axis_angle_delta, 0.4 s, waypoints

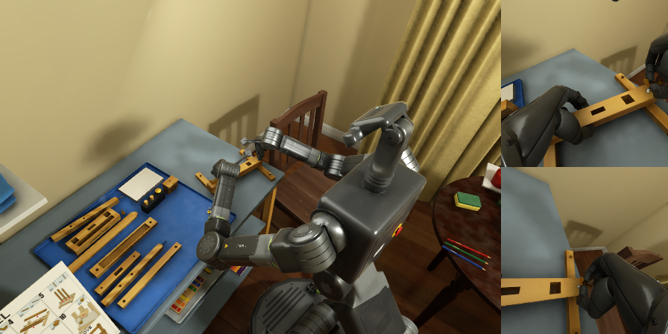R 543 -164 61, 0 0 -100, 81 -58 0, 1, tips 18 34 106, 19 56 108, 6 45 63, -10 43 56, -22 42 51. L 555 -11 40, -3 -42 -91, -100 8 0, 30, tips 15 -25 124, 23 -70 125, 6 -70 125, -10 -40 63, -21 -39 57. Base. Camera -166 699 1137, 46 -53 -72, -70 -71 7

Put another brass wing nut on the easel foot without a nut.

right position: -0.1 0.0 0.0; gripper: 0.0; thumb: 0.0 0.3 -0.2; index: 0.1 -0.6 -0.3; middle: 0.0 0.0 0.0; ring: 0.0 0.0 0.0; little: 0.0 0.0 0.0
left position: 0.0 0.1 -1.0; rotation: 0.78 0.57 0.27 0.1; gripper: 1.5; thumb: 0.3 -3.3 -1.2; index: -0.2 1.8 -0.5; middle: 0.0 1.7 -0.6; ring: 0.0 0.0 -0.6; little: 0.0 -0.1 -0.4
base: 0.0 0.0 0.0
